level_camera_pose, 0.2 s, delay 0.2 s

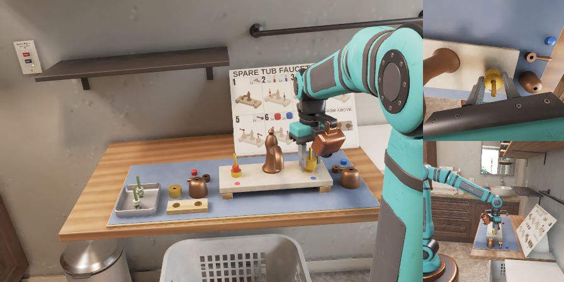R 235 523 899, 0 100 0, 94 0 33, 37. Camera 1364, -4 44 90, 100 9 0
R559631475500600500594500533037

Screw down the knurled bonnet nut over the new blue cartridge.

R559631475500600500588500547048
